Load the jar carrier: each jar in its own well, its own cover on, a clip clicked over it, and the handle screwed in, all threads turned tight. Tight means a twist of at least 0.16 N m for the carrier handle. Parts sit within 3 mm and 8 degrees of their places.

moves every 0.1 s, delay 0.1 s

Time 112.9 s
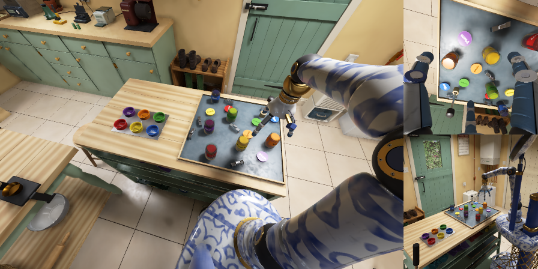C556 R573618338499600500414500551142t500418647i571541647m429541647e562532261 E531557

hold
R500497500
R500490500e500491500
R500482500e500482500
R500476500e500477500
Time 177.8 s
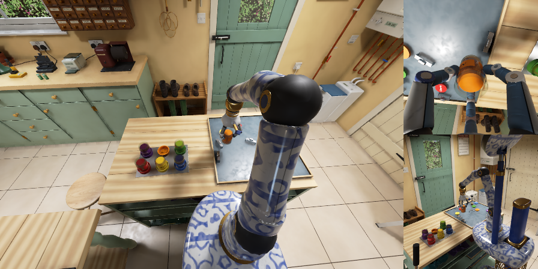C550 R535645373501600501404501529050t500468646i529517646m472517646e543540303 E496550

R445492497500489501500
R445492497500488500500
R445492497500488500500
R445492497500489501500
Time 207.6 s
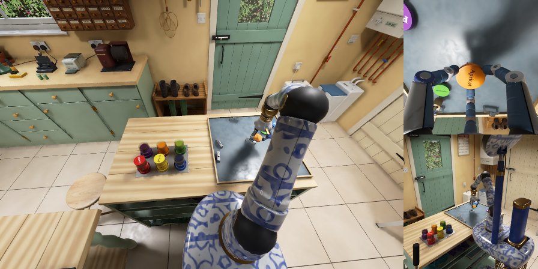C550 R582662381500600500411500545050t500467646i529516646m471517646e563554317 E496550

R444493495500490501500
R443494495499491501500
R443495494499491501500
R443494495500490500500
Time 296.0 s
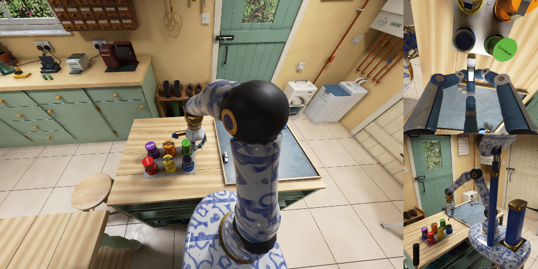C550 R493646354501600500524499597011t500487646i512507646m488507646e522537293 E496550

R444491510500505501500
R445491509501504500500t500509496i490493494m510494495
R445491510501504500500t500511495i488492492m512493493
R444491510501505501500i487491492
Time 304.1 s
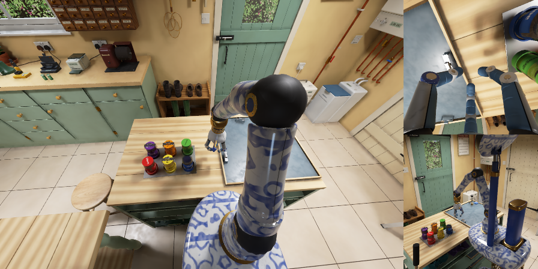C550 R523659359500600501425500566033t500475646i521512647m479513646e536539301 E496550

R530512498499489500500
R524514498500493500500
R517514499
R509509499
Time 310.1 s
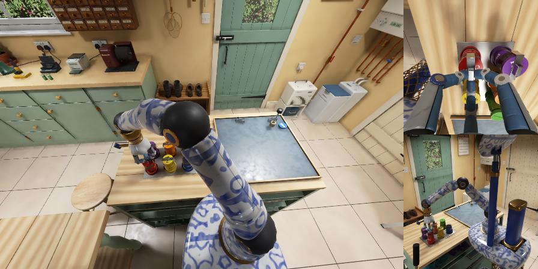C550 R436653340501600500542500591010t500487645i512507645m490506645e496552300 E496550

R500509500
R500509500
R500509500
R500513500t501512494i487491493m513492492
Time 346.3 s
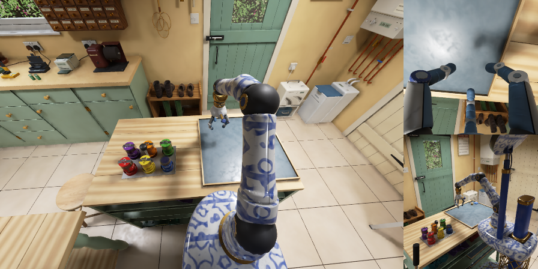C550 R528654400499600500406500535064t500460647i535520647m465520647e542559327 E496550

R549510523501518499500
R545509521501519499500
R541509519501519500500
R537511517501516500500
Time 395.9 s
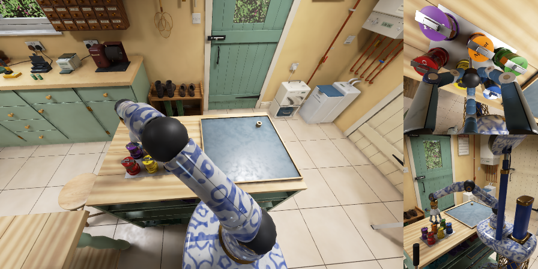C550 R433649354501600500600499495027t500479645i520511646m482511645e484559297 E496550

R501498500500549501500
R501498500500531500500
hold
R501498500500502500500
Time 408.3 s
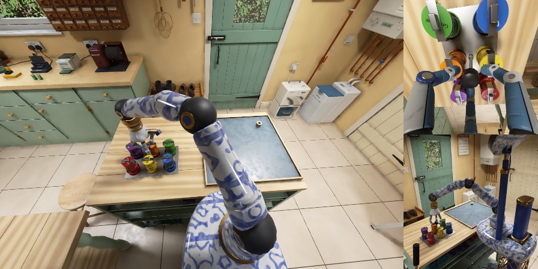C550 R433649354501600500458501409045t500469646i526515647m474515646e501562318 E496550

R500499500500451500500t500511500i490494500m510495500
R500499499500469500500t500504500i498499500m502499500
R500500499500488500500t500507497i489494495m510494495
Rt500519491i476486485m523487486
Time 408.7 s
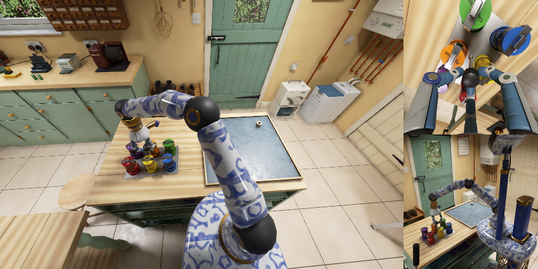C550 R433649354500600500513500401032t500476647i521512647m479512647e503564321 E496550

Rt500529483i465479473m534481474
R500499500t500527484i468481476m532482477
Rt500521490i475484484m525486485
Rt500519490i476484484
R500499500500504500500
R500499500500521500500
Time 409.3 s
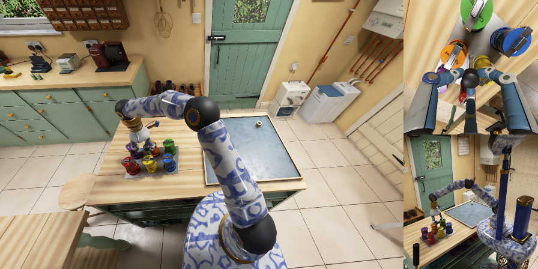C550 R433649354500600500514500401027t500478645i518511646m481511645e503564321 E496550

R500499500500540500500
R500499500500550501500
R500499500500552501500t500523488i472483481m527484482
R500499500500552500500t500526486i469482478m530482479
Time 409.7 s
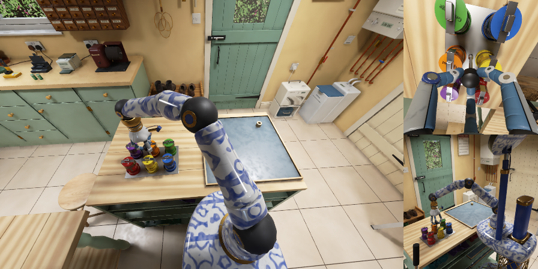C550 R433649354501600500465500406027t500478645i519510646m482511645e502562318 E496550

R501499500500553500500t500529483i466480473m532480475
R501499500501553500500
R501499499501552501500i466480474
R501499499501552501500
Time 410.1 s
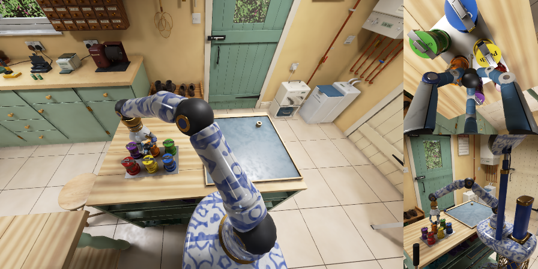C550 R433650354501600500410501457027t500478645i519510645m482511645e499561314 E496550

R501498500500552501500
R500498500500552500500
R500498499500552500500
R501499499501552501500
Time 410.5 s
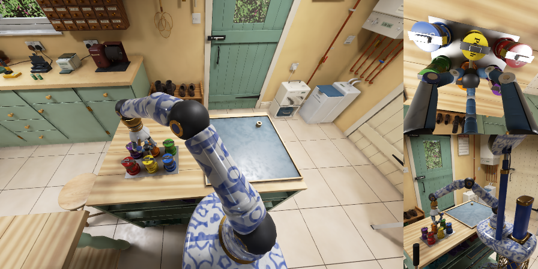C550 R433650354501600500405501532027t500478645i519511645m482511645e496559311 E496550

R501498499501552501500
R501498499500552500500
R500498499500552500500
R500498499501553500500
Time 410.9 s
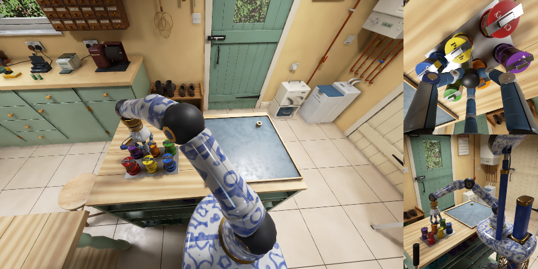C550 R433650354501600500454501589027t500478645i519511645m482511645e493559307 E496550

R500498499501553501500
R500498499501552501500
R500498499500551500500
R500498499500544500500
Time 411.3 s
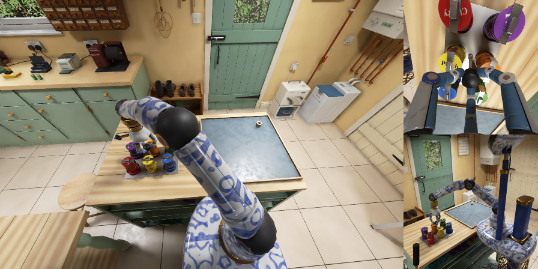C550 R433650354500600500529500596027t500478645i519511645m482511645e490558303 E496550

R500498500501537500500
R500498499501534500500
R500498500501533500500t500528484m530478476
R500498500500533501500
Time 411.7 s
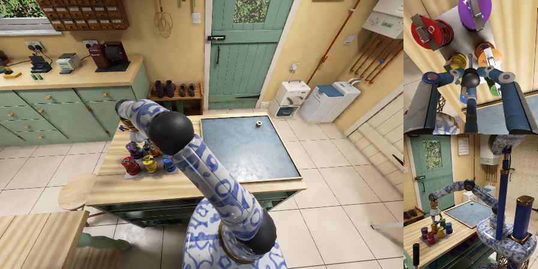C550 R433650354501600500577500564027t500479645i520509646m484512645e487559300 E496550

R500498500500531501500
R499498501500520500500i463483473m527475477
R499498501
R499498502501502500500i460486473m523472478
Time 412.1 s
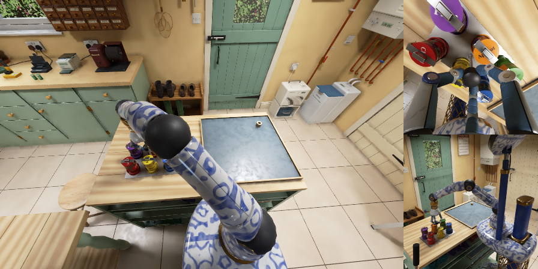C550 R433650354500600500596500529027t500478645i523506646m487514644e485559298 E496550

hold
Ri459487473m523471477
R499498502500502500500
R499498502500508500500t501528484i459488472m522470477
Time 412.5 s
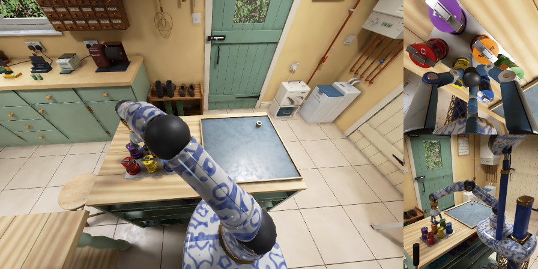C550 R433650354500600500596500528027t500478645i523506646m487514645e485559298 E496550

R499498502500513500500
R500498502500510500500t501528484i458489472m522469477
R500498501500505500500
Rt501528484i457492472m521467476
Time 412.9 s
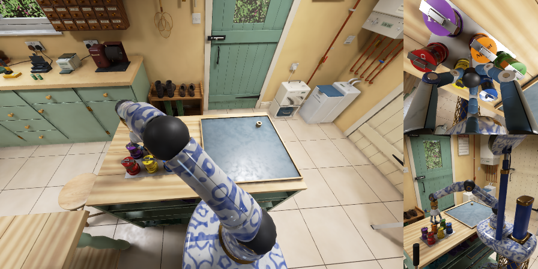C550 R433650354500600500599500517027t500478645i523505645m487515645e485559298 E496550

hold
Rt501522489i465491479m519473482
Rt500508497i488497496m507492496
Rt500499500i501500500m500501500
Rt500499500i501501500m499500500
Rt500498500i501501500m499499500
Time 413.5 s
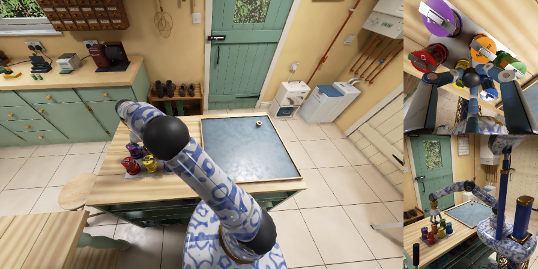C550 R433650354500600500599500515030t500477646i524505646m486517645e485559298 E496550

Rt500498500i501501500m499499500
Rt500495500i504504500m493501500
Rt500494500i503507500m490501500
Ri502507500m490499500
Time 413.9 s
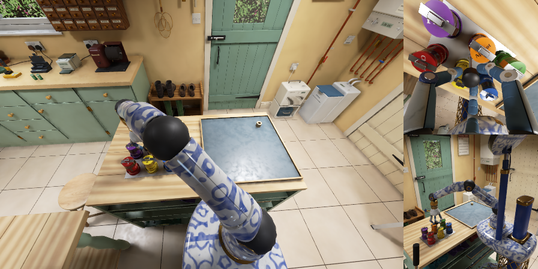C550 R433649354500600500599500515037t500473646i526508646m481517646e485559298 E496550

Rt500498501i500506501m494499501
Rm497499501
Rm499499501
Ri500501500m500499500
hold
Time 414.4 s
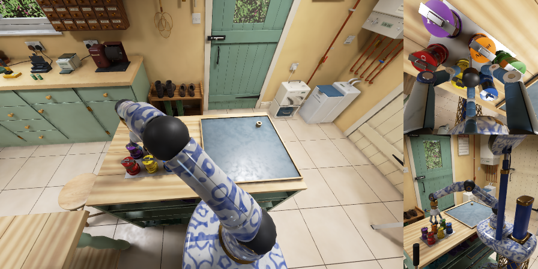C550 R433649354500600500599500515046t500469647i527515647m473516647e485559298 E496550

hold
R500490500
R500479500t500497500i502502500m498501500
R501467500t500492500i507504500m493504500
R501460500t500488500i510506500m490506500
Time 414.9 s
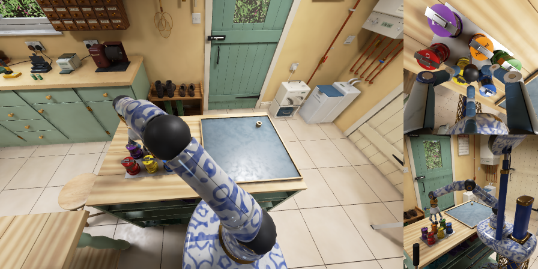C550 R433644354500600500599500515048t500468647i528516647m472516647e486558297 E496550

R500457500
R500459500
R500468500
R501478500
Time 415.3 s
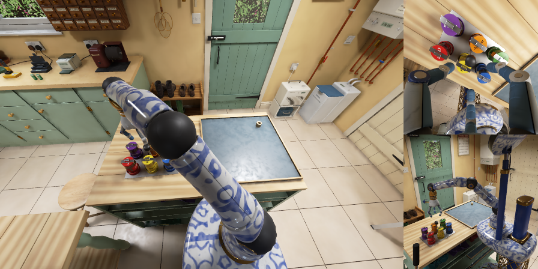C550 R433626354500600500599500515069t500457647i537521647m464521647e489555296 E496550

R500489500
R500496500
hold
hold
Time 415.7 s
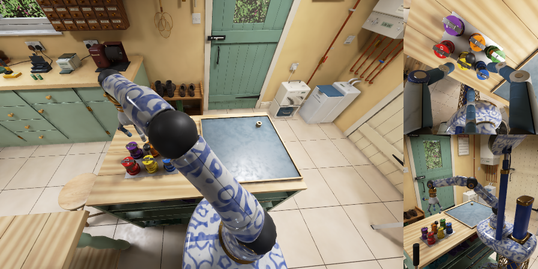C550 R433622354500600500599500515070t500457647i537521647m463522647e489554296 E496550

hold
hold
hold
hold
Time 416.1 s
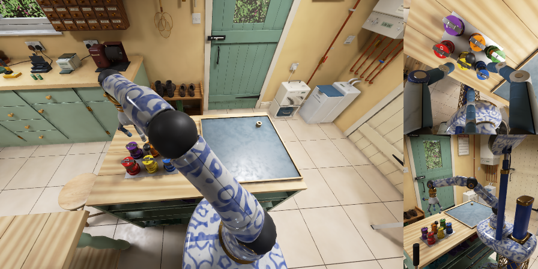C550 R433622354500600500599500515070t500457647i537521647m463522647e489554296 E496550

hold
hold
hold
hold
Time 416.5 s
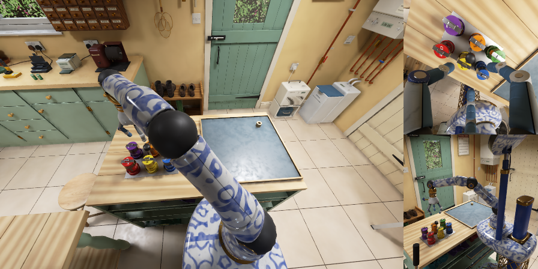C550 R433622354500600500599500515070t500457647i537521647m463522647e489554296 E496550

done
